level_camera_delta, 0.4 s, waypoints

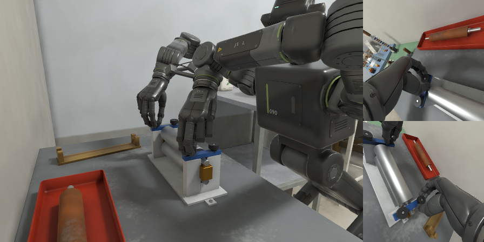R -84 210 739, 0 100 -1, -51 0 -86, 22, tips 15 27 125, 24 64 126, 7 64 126, -10 40 66, -22 39 59. L 21 210 518, 0 100 0, 36 0 93, 20, tips 15 -29 124, 24 -65 125, 6 -64 124, -10 -41 64, -21 -39 58. Base. Camera 340, 0 27 96, 100 0 0

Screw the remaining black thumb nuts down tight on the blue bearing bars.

R502500500501581500482t502518495i498490497m499490496r500501495l501501497 L501500498500581500483t500485496i499508498m500505498r500500497l501499497 B500500500
